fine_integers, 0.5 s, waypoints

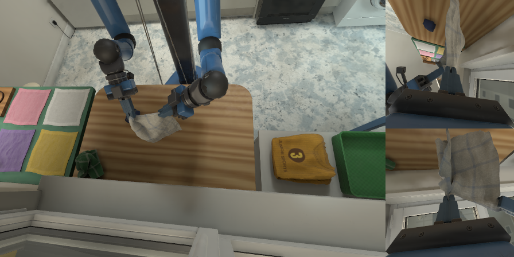R 584 -42 463, 72 19 -66, -25 97 1, 2. L 580 86 481, 15 -81 -57, 98 19 0, 2. Base. Camera 812 276 1028, -31 -14 -94, -8 99 -12
58409,-4159,46310,-2919,22825,1388,242,57996,8606,48099,14608,17587,-7608,186,0,0,0

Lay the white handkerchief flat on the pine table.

58342,-4238,46043,-3068,22848,1364,264,58043,9149,48465,14698,17571,-7690,510,8,20,0
